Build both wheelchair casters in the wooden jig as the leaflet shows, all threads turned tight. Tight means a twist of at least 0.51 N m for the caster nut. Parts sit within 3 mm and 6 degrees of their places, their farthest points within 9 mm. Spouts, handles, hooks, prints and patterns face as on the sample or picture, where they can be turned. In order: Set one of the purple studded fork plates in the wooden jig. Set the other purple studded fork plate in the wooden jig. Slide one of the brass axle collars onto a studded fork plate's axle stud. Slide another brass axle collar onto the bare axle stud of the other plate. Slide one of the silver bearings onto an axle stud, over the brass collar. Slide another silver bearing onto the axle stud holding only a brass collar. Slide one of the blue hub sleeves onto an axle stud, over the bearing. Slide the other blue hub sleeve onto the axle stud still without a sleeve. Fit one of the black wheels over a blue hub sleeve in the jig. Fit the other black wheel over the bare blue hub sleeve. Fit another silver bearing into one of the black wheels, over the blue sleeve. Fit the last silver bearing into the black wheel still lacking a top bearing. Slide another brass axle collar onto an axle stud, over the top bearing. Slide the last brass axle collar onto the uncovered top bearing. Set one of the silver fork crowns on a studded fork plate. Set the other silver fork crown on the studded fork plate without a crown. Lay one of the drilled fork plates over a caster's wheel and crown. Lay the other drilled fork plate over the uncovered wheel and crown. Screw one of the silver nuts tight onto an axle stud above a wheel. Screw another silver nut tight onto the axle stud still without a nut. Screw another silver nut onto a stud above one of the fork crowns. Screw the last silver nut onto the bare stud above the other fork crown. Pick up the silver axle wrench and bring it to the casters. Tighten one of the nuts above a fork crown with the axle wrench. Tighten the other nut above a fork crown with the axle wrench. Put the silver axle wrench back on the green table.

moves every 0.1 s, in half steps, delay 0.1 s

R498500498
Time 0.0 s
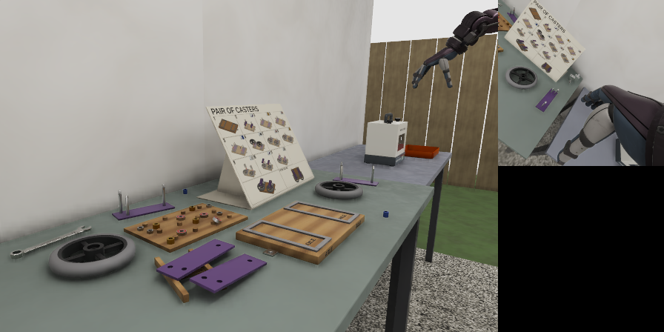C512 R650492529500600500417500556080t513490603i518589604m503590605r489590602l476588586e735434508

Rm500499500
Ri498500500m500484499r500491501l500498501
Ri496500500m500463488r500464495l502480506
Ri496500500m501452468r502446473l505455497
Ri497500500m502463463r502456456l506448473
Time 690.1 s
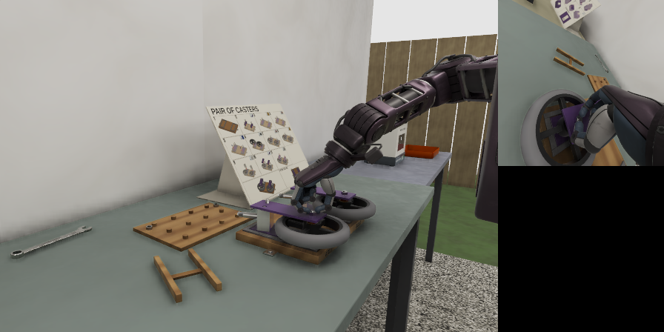C512 R535558407501600500400501505003t513526590i515548591m506537554r492534549l482533544e614493436

R502502500502598502500m500501499r500501499l500501499e434512498
R500504498500596502500e405478492
R500504496500590500500e373412475
R502502500502572500500e380388465
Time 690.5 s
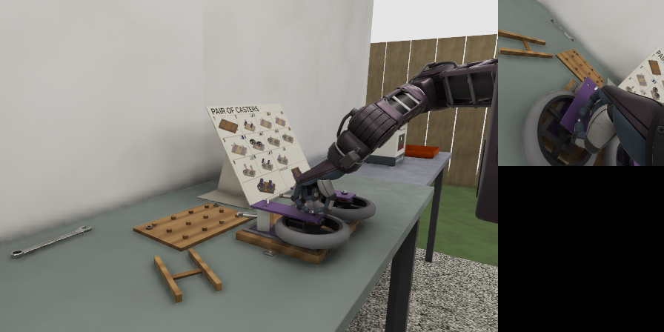C512 R535558406500600500423500564005t513526590i515549592m506538553r492535548l482534543e602495435

R506500501504540498500t502503498r499501499l500501500
Ri501495498e477476488
Rt501504498
hold
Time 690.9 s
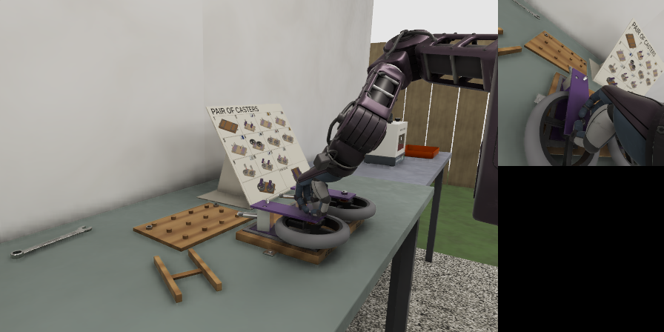C512 R534558406500600501448499585003t515527590i516547591m506538553r491536547l482534543e586480430

R506500499
Rt500502499i500497498
Rt500501500i500499500
Rt500498500i500502500
Rt500496500i500504500
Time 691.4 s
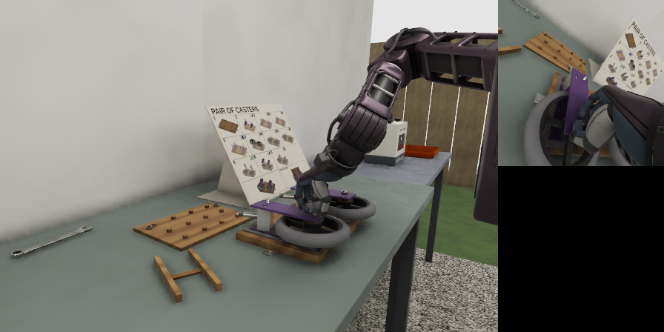C512 R534558406500600501448499585003t515527590i516548591m506538553r491536547l482535543e586480430

Rt499493500i499509500m500500501r500500501l500500501
Rt499495501i498510500m500499504
Rt499498501i498506500m500498506r500498505l500498504
Ri499502500m500499506r500499503l500499503
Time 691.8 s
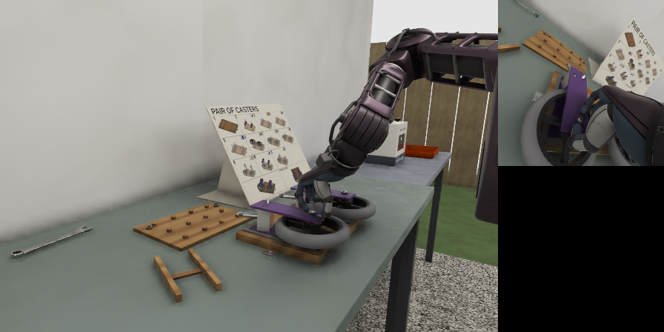C512 R535558407500600501448500585014t514521590i514558591m506537556r491535549l482534544e586480430

Rm500500505
Rm500500504r500500502l501499502
Rl501499503
hold
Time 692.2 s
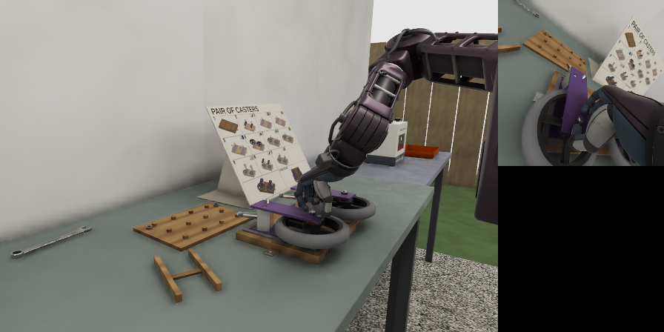C512 R535558407500600501448500585013t514521590i514558591m506536561r491534552l482533547e586480430

Rr500500502
Rr500500503
R500496498r500500502
R500494498e495484494
R500482498e495466490
R498470498e495450484
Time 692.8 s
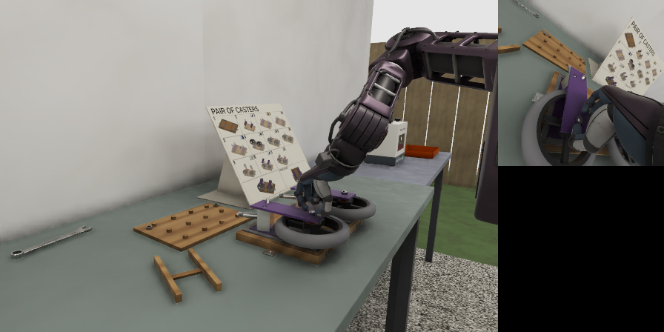C512 R535557407500600501448500585013t514521590i514558591m506536562r491534555l482532550e586479430

R493462509500498500500e505440484
R484460526500496500500e517446488
R470468549500490500500e532472501
R460480570500486500500e539498513
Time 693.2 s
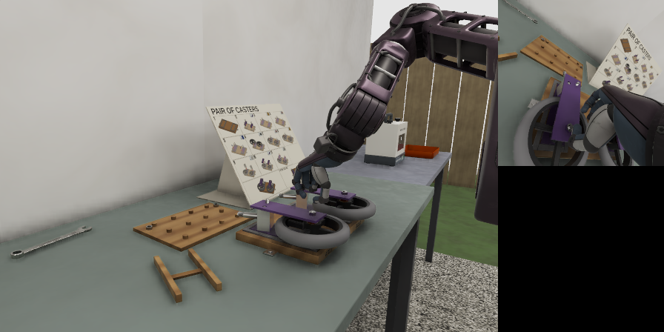C512 R534551409500600501447499585013t514521590i514558591m506536562r491534555l482532550e587468427

R451490583500482500500e540526521
R449496585500480500500e534542523
R457502578500476502500e530542519
R470504563500470502500e528538516
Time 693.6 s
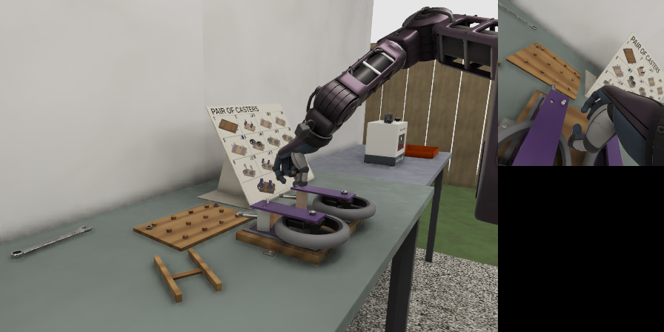C512 R523548427501600500435500576013t514521590i514558591m506536562r491534555l482532550e596473431

R484508542502468502500e525528512
R494514521502472502500e519522508
R499514506502482500500e510514505
hold
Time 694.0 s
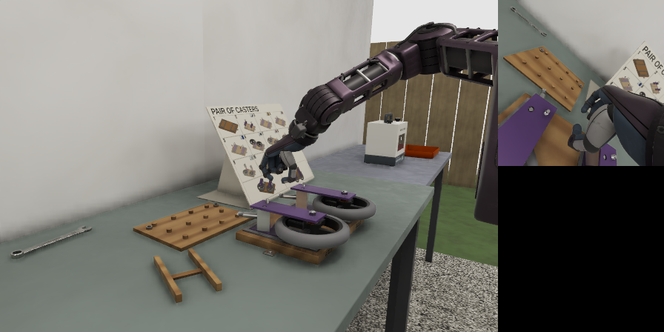C512 R520550435500600501422499563013t514521590i514558591m506536562r491534555l482532550e599477433

hold
hold
R500498498 B501502503
B504511514
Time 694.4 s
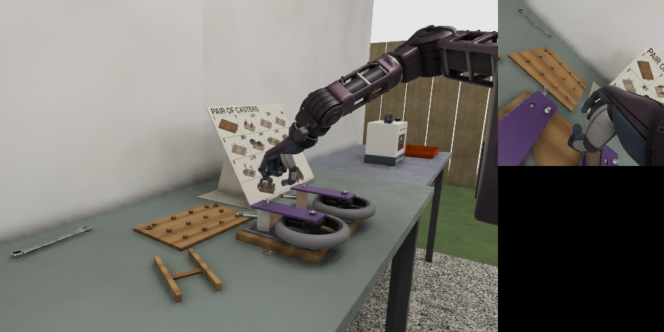C512 R520551436500600501420500560013t514521590i514558591m506536562r491534555l482532550e599478433

R498498498500500500500 B509525531
R491500495 B513538547
B515545556
B514544555
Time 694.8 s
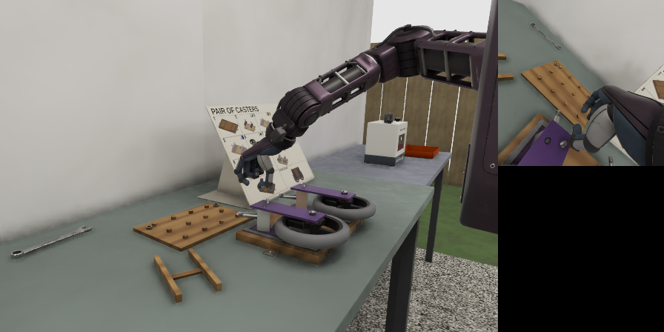C512 R496551422500600501414499551013t514521590i514558591m506536562r491534555l482532550e570478427

B512537547
B508525531
B503509512
hold
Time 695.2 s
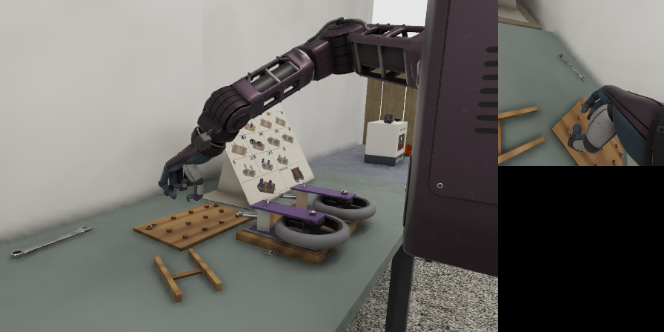C512 R471551403500600501409500541013t514521590i514558591m506536562r491534555l482532550e549478419

hold
hold
hold
hold
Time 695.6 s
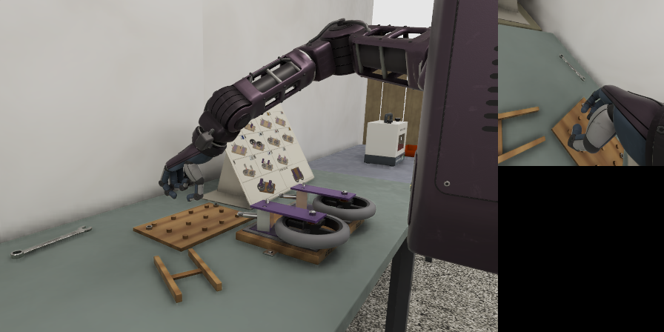C512 R472551405500600501409499541013t514521590i514558591m506536562r491534555l482532550e549478420

hold
hold
R494502505500496500500
R483508514500492500500
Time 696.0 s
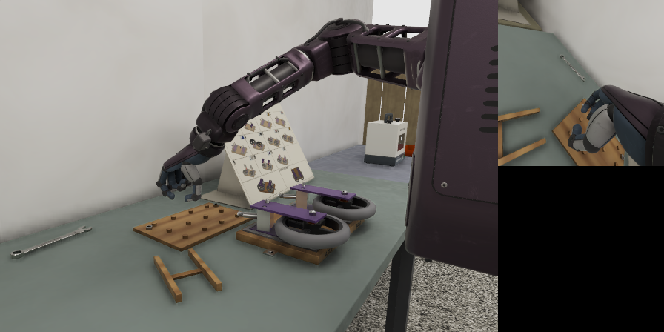C512 R472551404500600501409500541013t514521590i514558591m506536562r491534555l482532550e549478419

R470518527500486500500
R457524540500480500500e486530499
R450532551500474500500e476540496
R443534557500470500500e465542489
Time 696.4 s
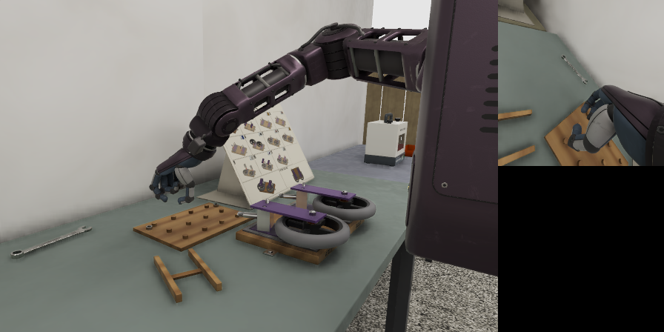C512 R466554410500600500405500532013t514521590i514558591m506536562r491534555l482532550e547481419

R441534560500470500500
R441532558500472502500
R450526549500476502500
R463522537500480502500
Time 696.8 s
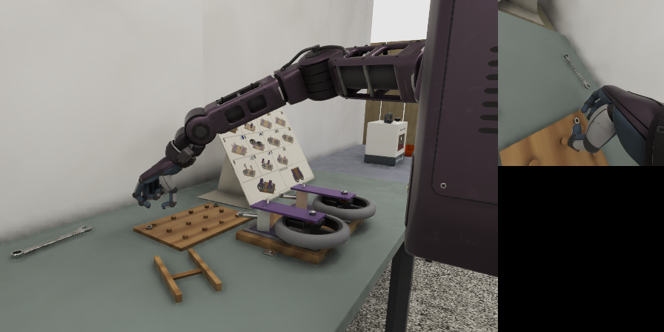C512 R454561422501600500401501512013t514521590i514558591m506536562r491534555l482532550e539492416

R482514520
hold
R500498498
hold
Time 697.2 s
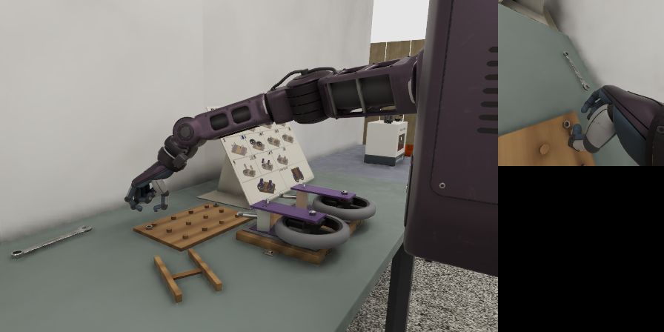C512 R449565427500600499400500503013t514521590i514558591m506536562r491534555l482532550e534501413

hold
hold
R500502496500496500500
R500506496500492500500
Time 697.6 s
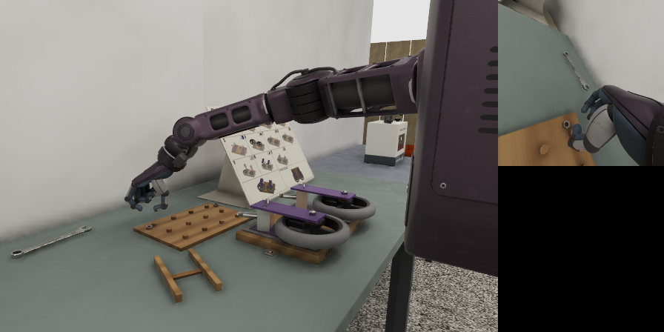C512 R449565427500600500400500503013t514521590i514558591m506536562r491534555l482532550e534501413

R500514496502488500500
R500520496502484500500
R500526496500486500500
R500532496500488500500
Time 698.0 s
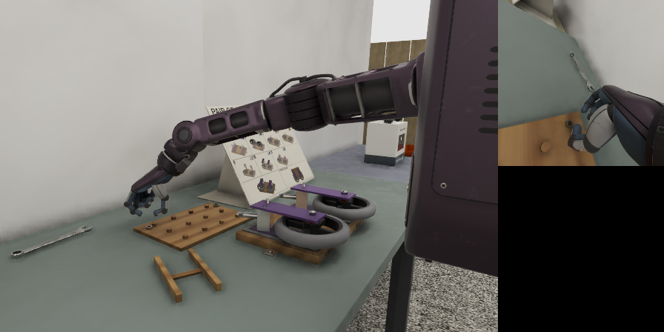C512 R449568427500600500400500493013t514521590i514558591m506536562r491534555l482532550e533505411

R500530496
R502526498
R500518498
R500510498
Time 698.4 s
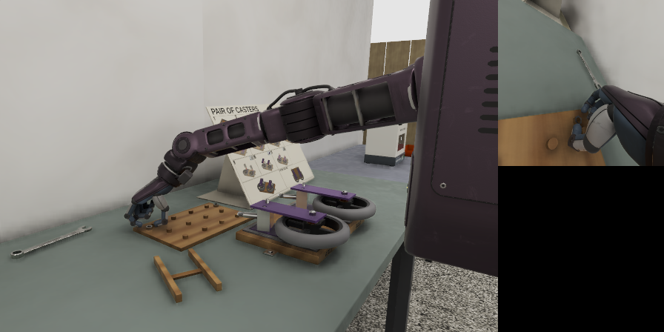C512 R449574427500600500401500490013t514521590i514558591m506536562r491534555l482532550e531510409

R500504496
hold
hold
R502502498i500500501
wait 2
Rt500505500i500496501
hold
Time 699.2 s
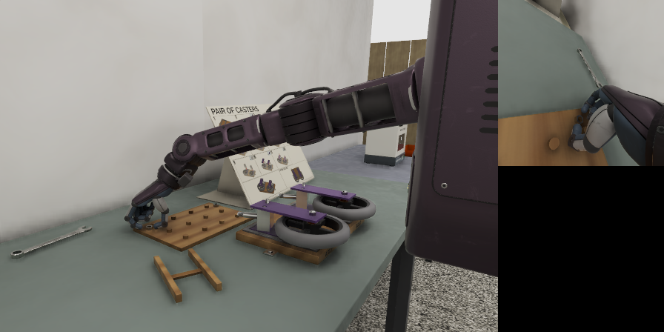C512 R448575427500600500401500490012t514522590i514556591m506536562r491534555l482532550e530512408

Ri500496500
Ri500495500
hold
Rt500497500i500496501
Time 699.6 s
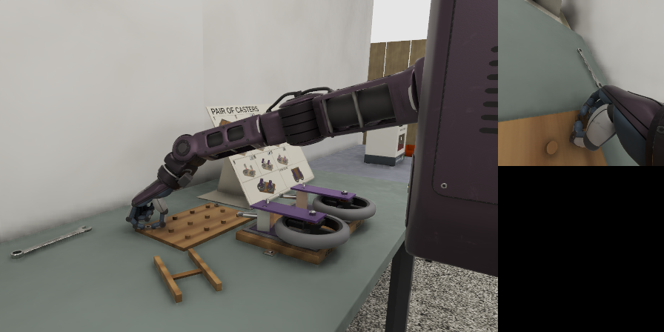C512 R448575427500600500401500490004t514526590i515551591m506536562r491534555l482532550e530512408

Ri500496501
Rt500497500i500496501
Ri500496500
Ri500499500
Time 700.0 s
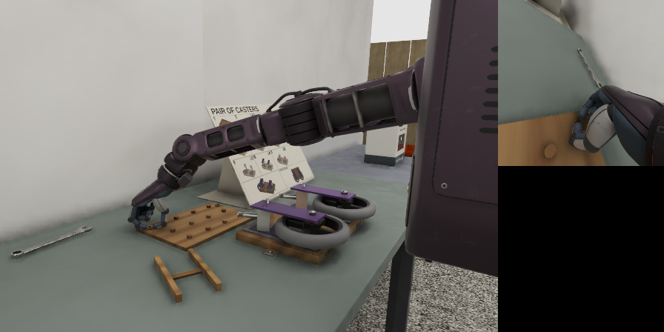C512 R448575427500600500401500490006t514523590i516546591m506536562r491534555l482532550e530512408

Rt500504499i500499499
Rt501506499i501498499m500500497r500500498l501501498
hold
Ri501496499r500500498
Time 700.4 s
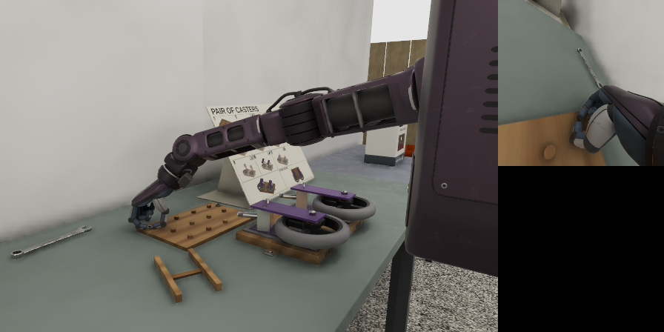C512 R449575427500600500401500490004t515525590i516547591m506536561r491534554l482533549e530512408

Rt500503499m500500497r500500498l500500498
Rr500500498l500500498
Rm500500497r500500498
hold
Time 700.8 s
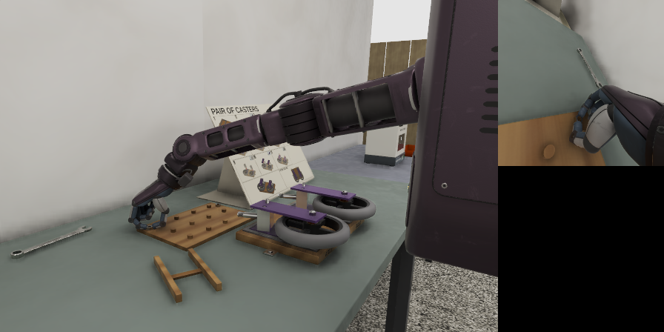C512 R449575427500600500401500490003t515526590i516547591m506536557r492534552l482533546e530512408

Ri500496498m500500498r500500498l500501498
R500496496
R500490498
R502478498m500501499r500501498
R505462493500496500500
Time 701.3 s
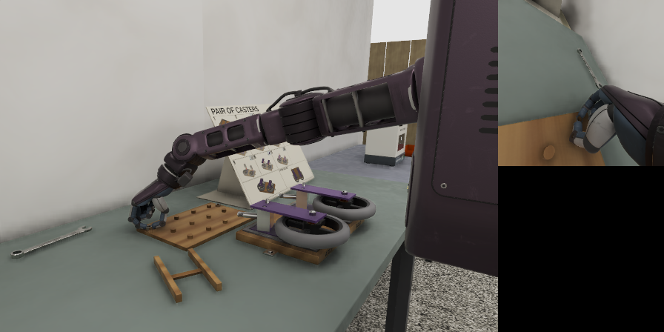C512 R448574427500600500401500490003t515526590i515547592m506536555r492534550l482534544e530511408

R509448487500490500500e516462521
R512436479500480500500e520458522
R517430470500470500500e524456522
R526444459500460500500e526472522
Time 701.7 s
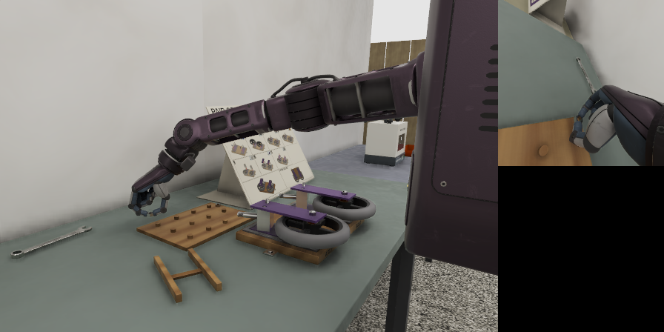C512 R450563424500600500402500480004t515526591i515547592m506537554r492535548l482534544e535502413

R534462449500452500500
R537486444500446500500
R537498444500444500500
R534508449500448498500
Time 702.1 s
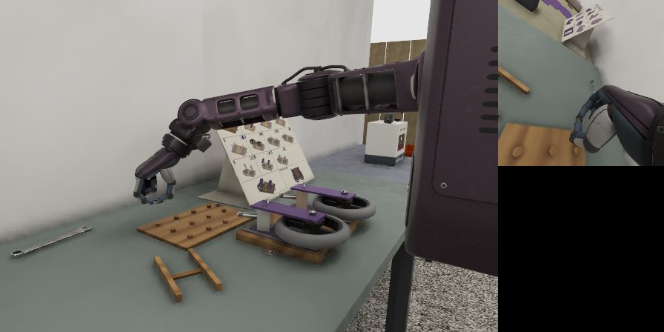C512 R456557416500600501412500452004t515526591i515547592m506537554r492535548l482534544e539500416

R526510457500458498500
R514506473498476500500
hold
hold
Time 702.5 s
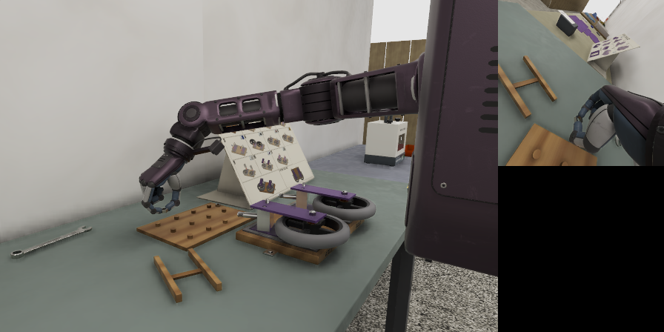C512 R461558408500600500430500429004t515526591i515547592m506537554r492535548l482534544e540503416

hold
hold
R502498498 B501498497
B504494487
